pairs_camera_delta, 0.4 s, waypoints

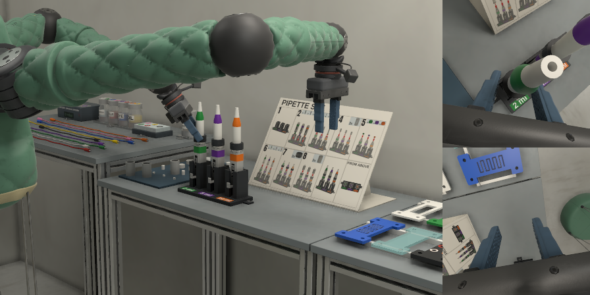R 259 -53 1804, 0 98 21, -71 15 -69, 46. L -67 -36 2226, 57 81 13, -7 21 -98, 44. Camera 591, 0 -98 -20

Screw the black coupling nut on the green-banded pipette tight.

R: position x=+0 y=+0 z=+1 | L: position x=+2 y=+0 z=-1 rotation rx=-0.1 ry=-41.0 rz=-8.4
